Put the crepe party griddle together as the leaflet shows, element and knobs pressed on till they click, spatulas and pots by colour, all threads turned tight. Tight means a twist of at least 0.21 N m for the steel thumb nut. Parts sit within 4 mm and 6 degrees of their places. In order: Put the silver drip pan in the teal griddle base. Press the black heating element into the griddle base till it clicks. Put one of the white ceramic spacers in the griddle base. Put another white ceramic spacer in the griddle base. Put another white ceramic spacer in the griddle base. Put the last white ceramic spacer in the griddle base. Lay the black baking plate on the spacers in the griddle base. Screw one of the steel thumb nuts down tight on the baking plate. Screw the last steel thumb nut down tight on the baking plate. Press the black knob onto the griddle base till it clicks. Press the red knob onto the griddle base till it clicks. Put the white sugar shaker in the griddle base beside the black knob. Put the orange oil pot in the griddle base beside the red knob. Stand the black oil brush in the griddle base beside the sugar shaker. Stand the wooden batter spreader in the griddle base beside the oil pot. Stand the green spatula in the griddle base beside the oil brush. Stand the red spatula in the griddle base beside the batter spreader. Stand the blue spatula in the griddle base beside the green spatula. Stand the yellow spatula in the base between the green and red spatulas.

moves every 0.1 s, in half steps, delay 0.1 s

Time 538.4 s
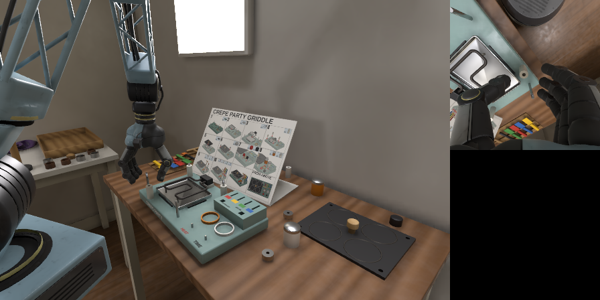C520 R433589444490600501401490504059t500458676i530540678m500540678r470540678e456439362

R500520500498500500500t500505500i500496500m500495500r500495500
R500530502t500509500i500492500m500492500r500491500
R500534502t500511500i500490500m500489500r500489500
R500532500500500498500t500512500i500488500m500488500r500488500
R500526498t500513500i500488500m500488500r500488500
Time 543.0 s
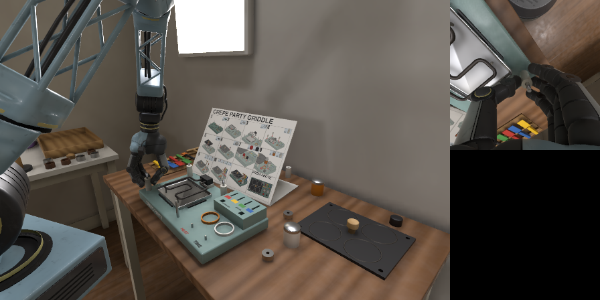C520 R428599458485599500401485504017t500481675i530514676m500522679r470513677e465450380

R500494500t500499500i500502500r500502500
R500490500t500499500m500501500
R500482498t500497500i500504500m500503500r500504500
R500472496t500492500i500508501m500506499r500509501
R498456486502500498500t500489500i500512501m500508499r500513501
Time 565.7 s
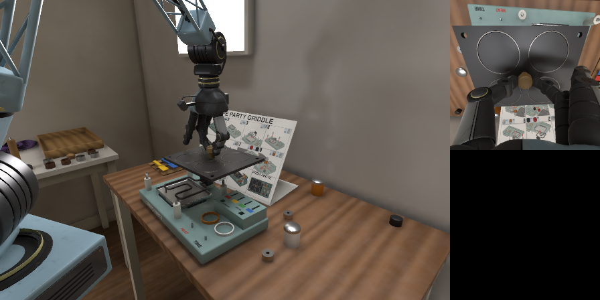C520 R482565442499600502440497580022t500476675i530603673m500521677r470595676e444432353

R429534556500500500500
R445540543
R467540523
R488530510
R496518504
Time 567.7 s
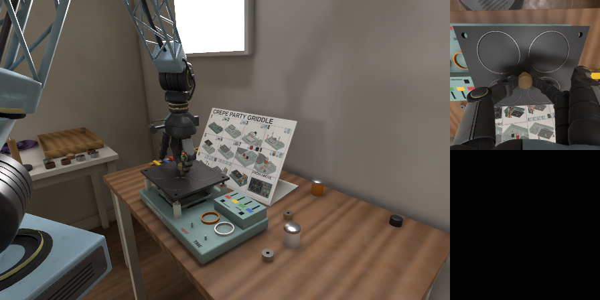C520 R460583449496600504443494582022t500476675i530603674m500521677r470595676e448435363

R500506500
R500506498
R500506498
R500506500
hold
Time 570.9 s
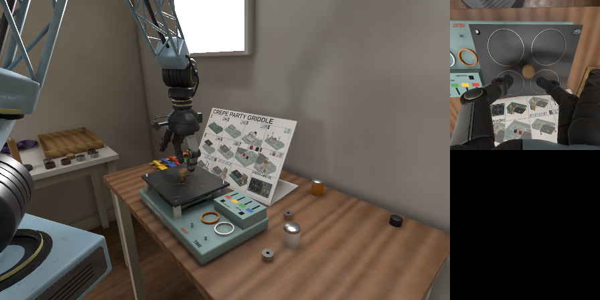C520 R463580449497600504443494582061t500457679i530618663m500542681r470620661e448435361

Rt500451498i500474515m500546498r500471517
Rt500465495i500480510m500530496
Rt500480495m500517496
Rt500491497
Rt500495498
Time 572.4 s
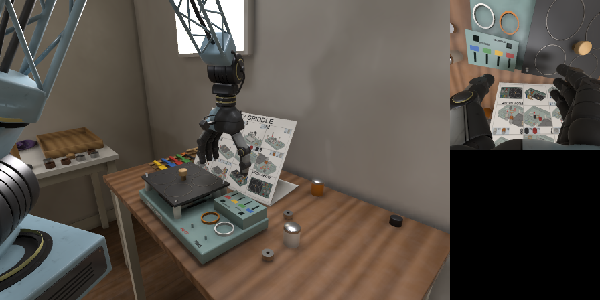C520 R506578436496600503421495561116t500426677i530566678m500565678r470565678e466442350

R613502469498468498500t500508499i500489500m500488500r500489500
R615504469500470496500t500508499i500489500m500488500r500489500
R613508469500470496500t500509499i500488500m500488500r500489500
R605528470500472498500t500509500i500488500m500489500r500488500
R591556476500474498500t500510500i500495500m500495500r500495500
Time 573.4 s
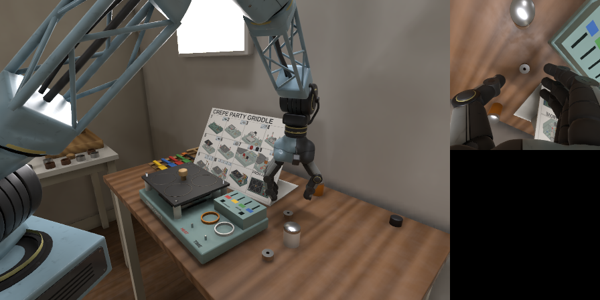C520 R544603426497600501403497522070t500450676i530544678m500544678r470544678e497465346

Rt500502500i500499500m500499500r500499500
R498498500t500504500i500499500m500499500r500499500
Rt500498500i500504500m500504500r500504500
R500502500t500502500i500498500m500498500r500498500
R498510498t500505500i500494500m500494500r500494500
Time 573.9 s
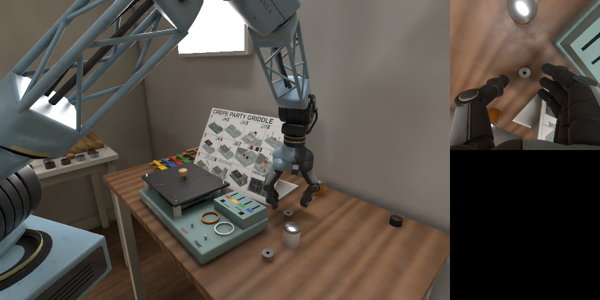C520 R544604426497600501403497523064t500455676i530542678m500542678r470542678e497466346

R498520498t500509500i500490500m500490500r500490500
R500528498t500511500i500488500m500488500r500488500
R500532498t500512500i500488500m500488500r500488500
R498532498t500512500i500488500m500488500r500488500
R500526500t500512500i500489500m500489500r500489500
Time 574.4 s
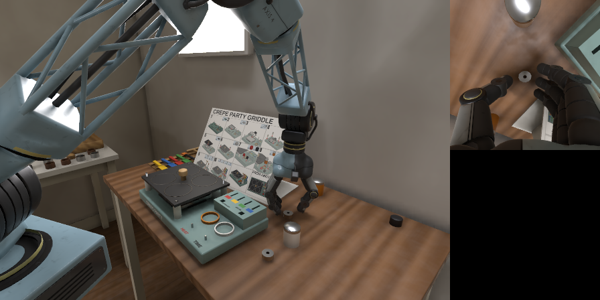C520 R544612425497600501403497523035t500468676i530526678m500526678r470526678e500469348

R500518500t500511500i500495500m500495500r500494500
R500512500t500505500i500496500m500501500r500496500
R498508500t500501499i500499499m500498499r500499499
Rt500503498i500498499m500494498r500498499
R500498500t500506497i500496498m500492497r500496498
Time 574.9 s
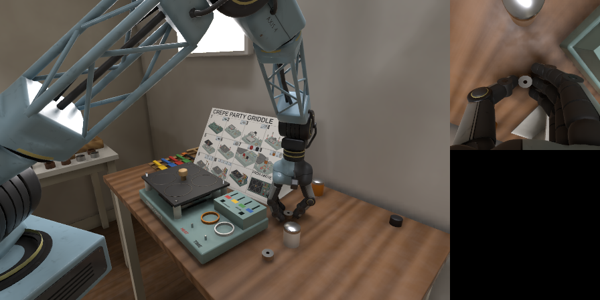C520 R544615425497600501403497523025t500475675i530519678m500523678r470519678e501471349

R500492500500498500500t500507497m500493498
R500472500500496500500t500507498i500497499m500492498r500497499
R498450500500492500500
R496422502500482500500
R490402504500468500500i500499500
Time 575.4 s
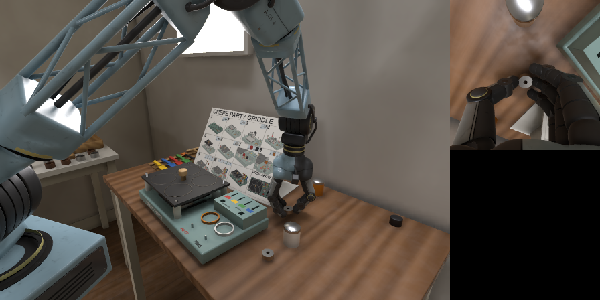C520 R544607425498600501402497518023t500476675i530516676m500523678r470516676e497466346

R470394509500456500500m500491497r500499500
R446400517500448500500e461458471
R421424526500442500500
R403450530498440502500
R391474533498440502500
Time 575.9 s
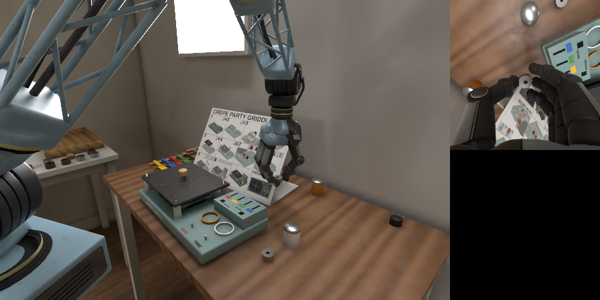C520 R530582429498600500404498472023t500476675i530515676m500523678r470515676e486454340

R387490535500442502500
R387500533500450502500
R393504534500458502500
R417506526500472502500e496498512
R446506515500486502500
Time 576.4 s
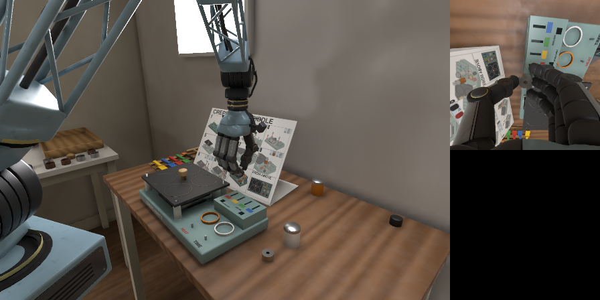C520 R499581439499600498428498430023t500476675i530515676m500523678r470515676e481451344

R470506507500492502500
R480502508
R490502504
hold
hold
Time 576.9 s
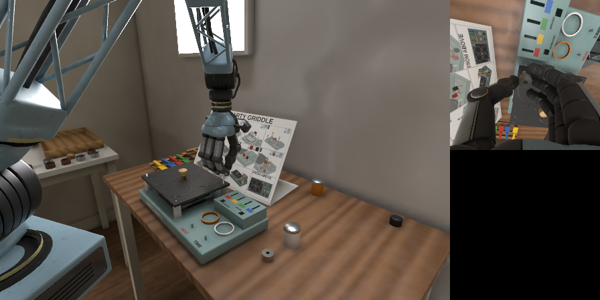C520 R494582440498600498431497428023t500476675i530515676m500523678r470515676e481451345

hold
R500514504498500504500
R500528506494500508500m500490497
R502528504
R502518502498500502500
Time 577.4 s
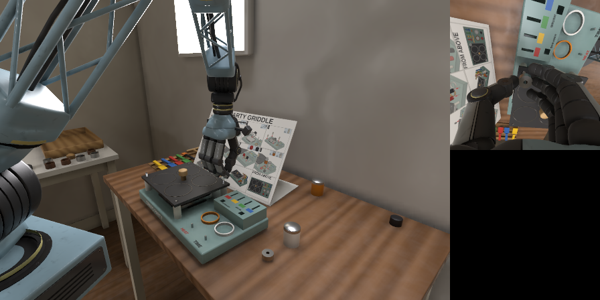C520 R494586441494600495431493428023t500476675i530515676m500523678r470515676e485455348

R498512500
R500512500
R500512500
R500510500
R500508500
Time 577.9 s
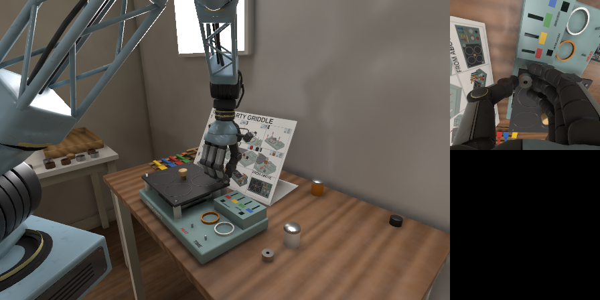C520 R494590441494600495431492428023t500477675i530515676m500523678r470515676e487456349

R500504500
hold
hold
R500500500500522500500
R500502500500550500500
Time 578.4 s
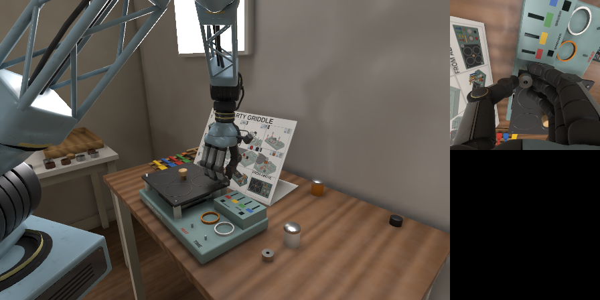C520 R494590441494600495427492432023t500477675i530515676m500523678r470515676e486456349

R500502500500576500500
R500500500500594500500
R500500500500602500500
R500500500500602500500
R500500498500600500500
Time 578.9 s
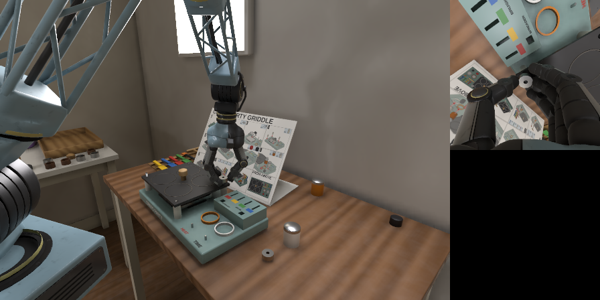C520 R494590441492600502402492520023t500477675i530515676m500523678r470515676e476448354

R500500498500600498500
R500500498500600498500
R500500500500596500500e458480519
R500500500500594500500
R500500500500592500500
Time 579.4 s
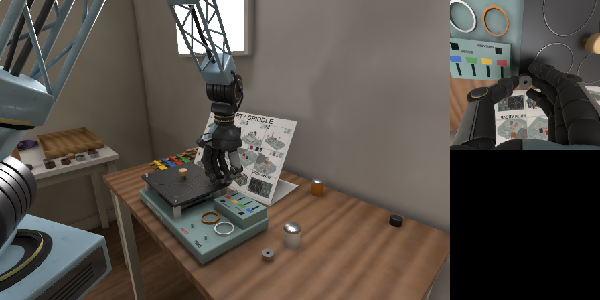C520 R494590440497600507456492590023t500476675i530515676m500523678r470515676e463442359

R498500500500590498500
R500500500500586498500
R500500500500584500500
R500500500500586500500
R500500500500586500500
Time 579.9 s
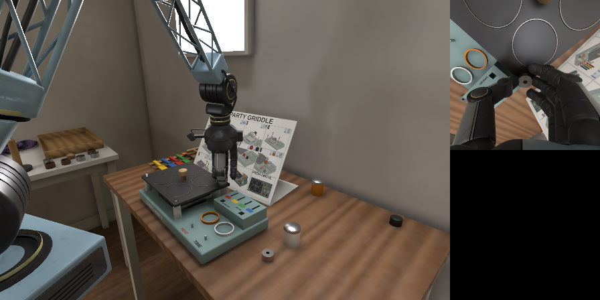C520 R494590440502600507528492596023t500476675i530515676m500522678r470515676e452438366

R498500500500584498500
R498500500500584498500
R500500500500584500500e475498525
R500500502500584500500
R500500502500584500500
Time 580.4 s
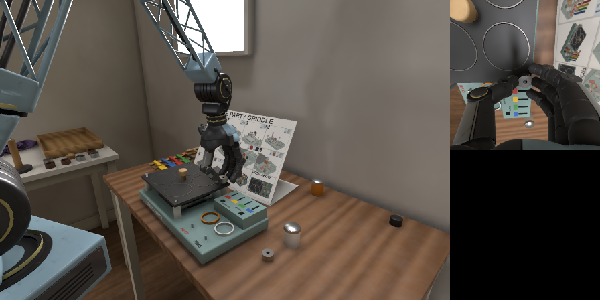C520 R494590440507600503588493546023t500476675i530515676m500522678r470515676e443437374

R498500502498584498500
R500500502498586498500
R500500502500588500500
R500500502500588500500e485506524
R500500502500588498500
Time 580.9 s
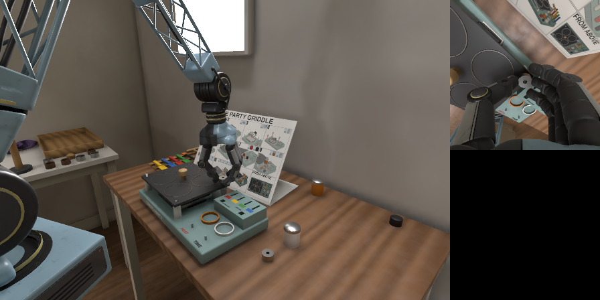C520 R494591440506600496591493460023t500476675i530515676m500522678r470515676e438438381

R500500502500590498500
R500500502500592500500
R502500502500594500500
R502500502500596500500i500499500m500489496
R502500502498598500500
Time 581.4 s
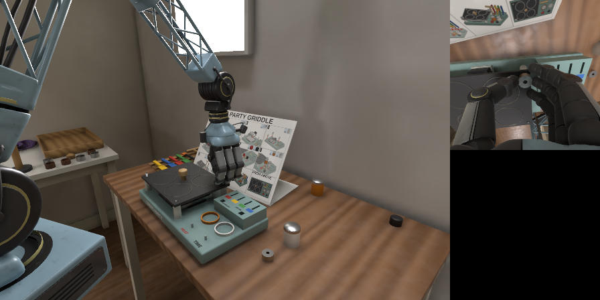C520 R494591441502600493535493407023t500476675i530515676m500522678r470515676e433440389

R502500502498600500500
R502500502500602498500e489508522
R502500500500602498500
R502500500500590500500
R502500500500574500500
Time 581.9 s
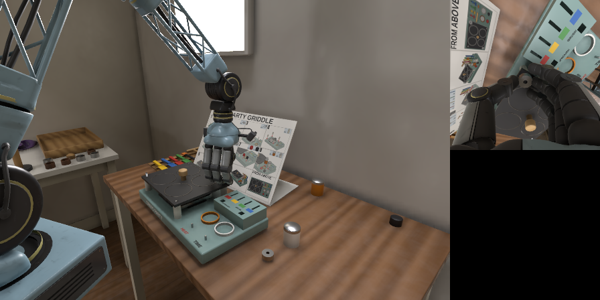C520 R494591441495600494446492416023t500476675i530514676m500523678r470515676e429443395

R500500500500546500500
R500500500
hold
hold
R498498498504502496500t500503499m500493498
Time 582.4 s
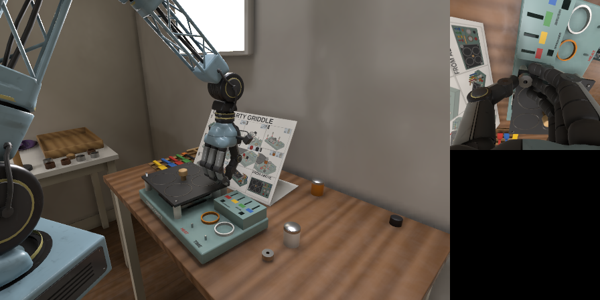C520 R494591441494600495430492429023t500476675i530514676m500523678r470515676e428443396

R498496496506502492500t500501500m500499500e478490487
R498496496504486494500t500499500i500501500m500501500r500501500e478494495
R500496498502464498500
R502498500500436500500t500500499i500502500m500502500r500502500
R500500498500414500500t500500499i500502500r500502500
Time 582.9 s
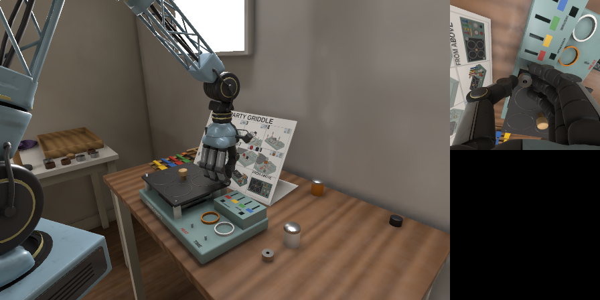C520 R494590440499600498451497413027t500474675i530515676m500524678r470516676e427441394

R498500500500404500500t500497499i500505500m500504499r500505500
R498500500500404500500t500492500i500512501m500507500r500512501
R500500500500404500500t500490501i500513502m500506500r500512502
R500500500500404502500t500494501r500510501
R500498498500406502500t500498501i500506501
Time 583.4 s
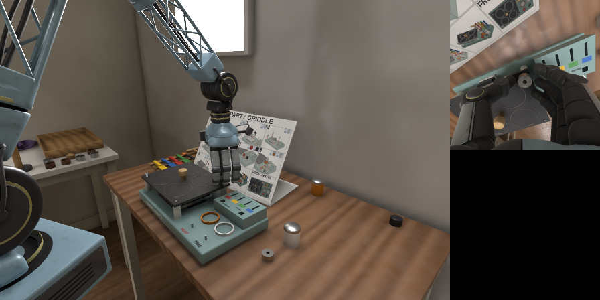C520 R494590441501600497546497412042t500466676i530529678m500531678r470529678e432440388

R502500500500406500500t500501500r500503500
R500500500500404500500
R500500500500406502500
R500500498500408502500
R500500500500408500500
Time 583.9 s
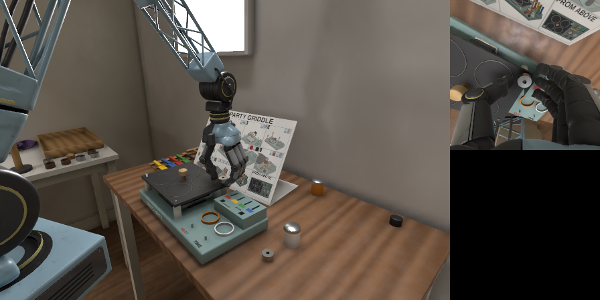C520 R494590440502600499596497472041t500466676i530531678m500531678r470530678e438438382

R500500500502410500500
R500498500502410502500e529498473
R500500500500408502500
R500500500500408500500
R500500502500410500500
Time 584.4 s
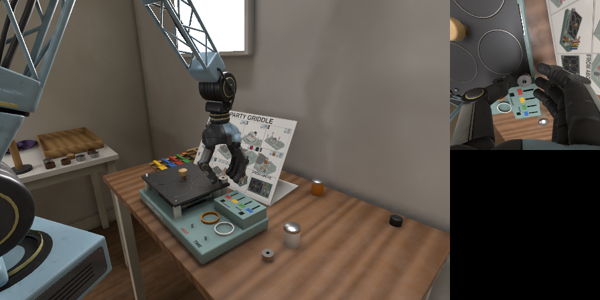C520 R494590441502600501583497555041t500466676i530531678m500531678r470531678e444438375

R500500500500410500500
R500500500500410502500
R500500500500410502500
R500500498500408500500e533506475
R500500500500408500500
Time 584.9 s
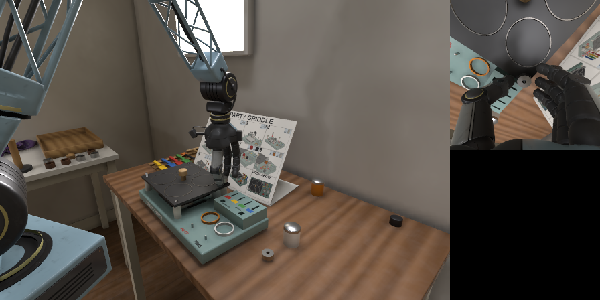C520 R494590441501600502512498599041t500466676i530531678m500531678r470531678e451439369

R500500500500410500500
R500500500500410502500
R500500500500408502500
R500500500500406500500
R500500500500406500500
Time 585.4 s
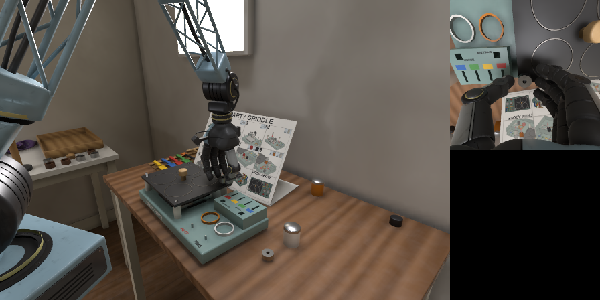C520 R494590441499600502432498573041t500467676i530531678m500531678r470531678e460441364

R500500500500406500500
R500500500500406502500e543516473
R500502500500404502500
R500502498500402500500
R500500500500400500500
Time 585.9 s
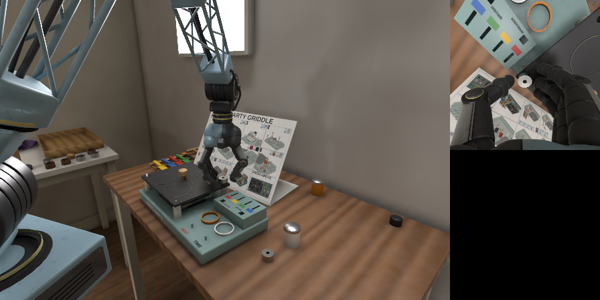C520 R494590441498600500402498482041t500467676i530531678m500531678r470531678e470445357

R500500500500400500500
R500502500500404502500e547528471
R500500500500416500500e549530469
R500500500500434500500
R500500500500464500500
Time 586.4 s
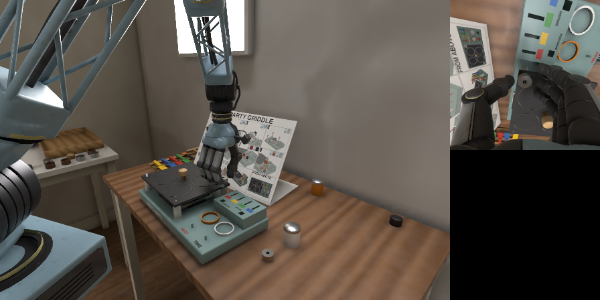C520 R494590441498600498442497419041t500467676i530531678m500531678r470531678e482452350

hold
hold
hold
R500500500500466500500t500502500i500498500m500498500r500499500
R500500500500436500500t500505500i500494500m500494500r500495500
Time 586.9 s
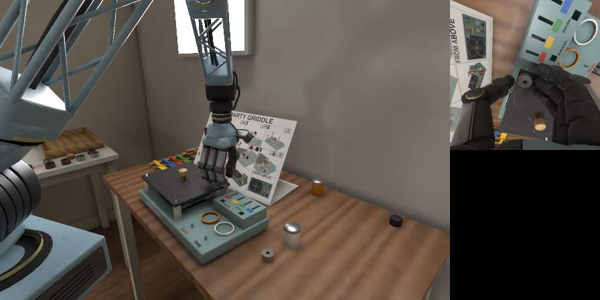C520 R494590441499600498452498413041t500467676i530531678m500531678r470530678e483453349

R500500498500438502500t500508500i500491500m500491500r500492500e541532475
R500500500500458500500t500510500i500495500m500495500r500490500
R500500500500492500500t500504500i500495500m500495500r500496500
R498500500500526500500t500505500i500496500m500495500r500496500
R500500500500560500500t500502499i500498499m500498499r500501500
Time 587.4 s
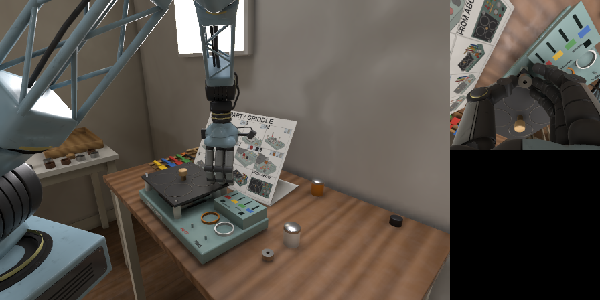C520 R494590441499600498473498404026t500474676i530522678m500524679r470522678e487456346

R500500500500586500500t500506498i500498499m500496498r500499499e468476519
R500500500500598500500t500509497i500497499m500495498r500498499
R500500498500602500500
R498500500500602500500t500509497i500497499m500493498r500497499
R498498500500600500500
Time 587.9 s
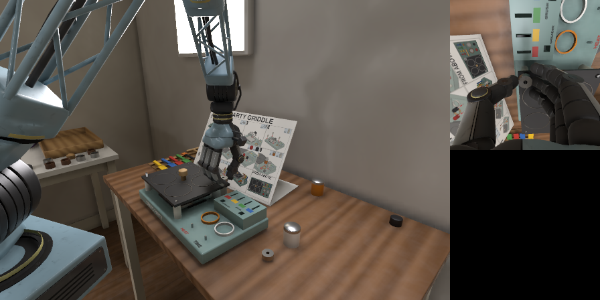C520 R494590441497600499408497461025t500476675i530518677m500524678r470520677e477449353

R498498500500598498500r500498500
R498500500500598498500i500499500
R498500500500596500500
R498498500500596500500m500492498
R498498502500596500500i500499500
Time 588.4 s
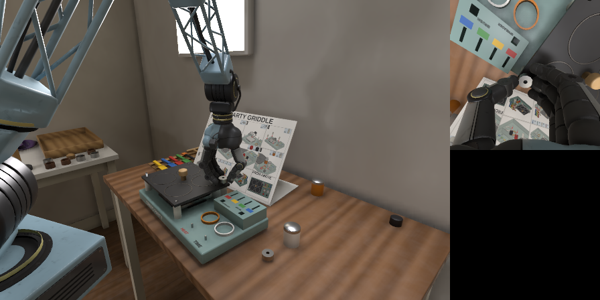C520 R494590440498600502413497550024t500476675i530517677m500524678r470518677e465443360

R498498502500594500500
R498500502500592500500e471490521
R498498502500592500500
R500498504500592498500r500499500
R500500504500592498500
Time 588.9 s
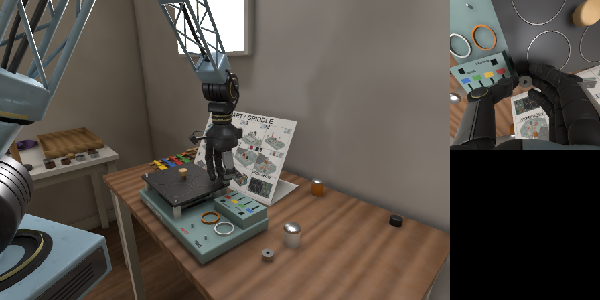C520 R494590440500600503492497600024t500476675i530516676m500523678r470517677e456440366

R500498504500592500500
R500498502500592500500
R500500502500592500500t500509497
R500498502500592500500
R502498502498592498500
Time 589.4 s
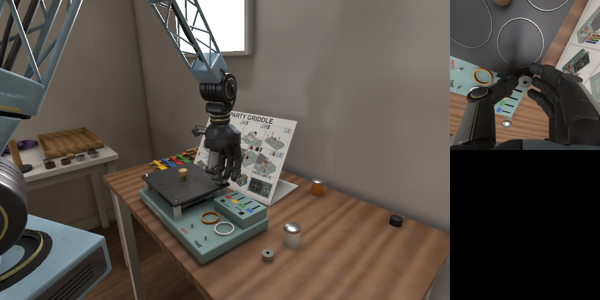C520 R494590440501600502565497576024t500476675i530516676m500523678r470517677e448438372

R502500502498592498500
R502498502500592500500e482500518
R502498502500590500500
R502500500500592498500
R502498502500592498500
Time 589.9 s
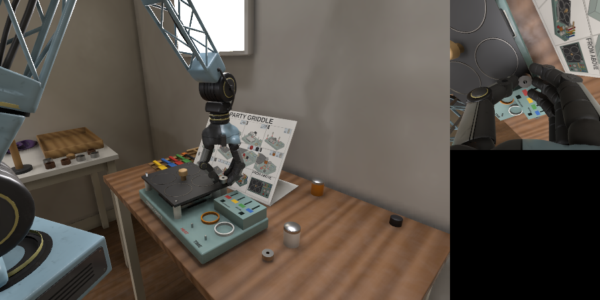C520 R494591441502600500600498499024t500476675i530516676m500523678r470517677e442438378

R502498500500592500500
R502500500500592500500
R502498500500592498500
R502498498498592500500
R502500498500594500500
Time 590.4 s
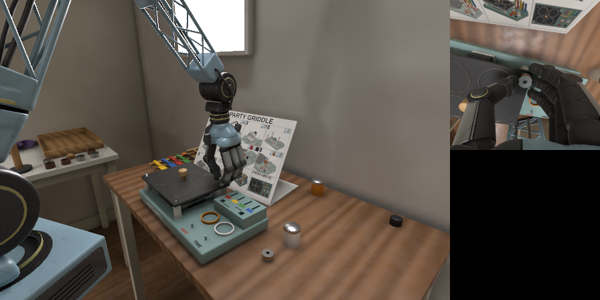C520 R494591441501600498563498423024t500476675i530516676m500523678r470517677e436439384

R502500498500596500500e484504518
R500498498500596500500
R500500498498596500500m500492498
R500498498498596500500
R500498498500596500500
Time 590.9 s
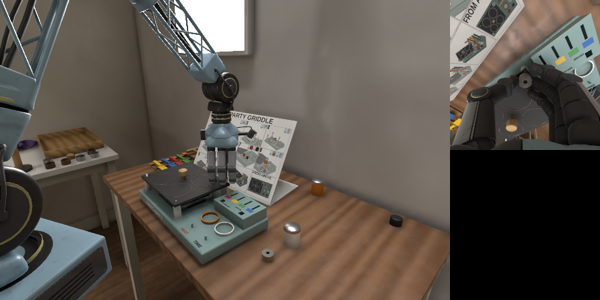C520 R494591441499600498469497405024t500476675i530516676m500523679r470517677e430441390

R498500498500588498500
R498500498498576498500
R498498498500552500500
R498498498500522500500
hold
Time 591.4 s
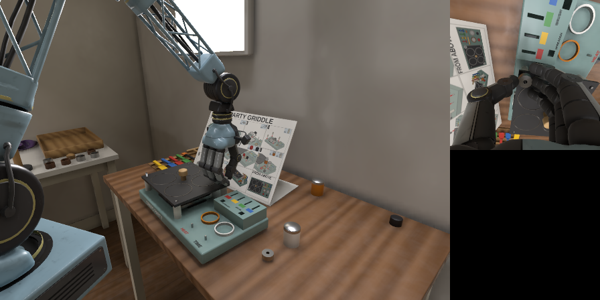C520 R494591441498600499428498431024t500476675i530516676m500523679r470517677e426442395

hold
R498498498500502500500t500506498m500494498
R498498500500500500500t500502500m500498500
R498498500500484500500t500499500m500501500e494502506
R498500498500464502500i500501500r500501500
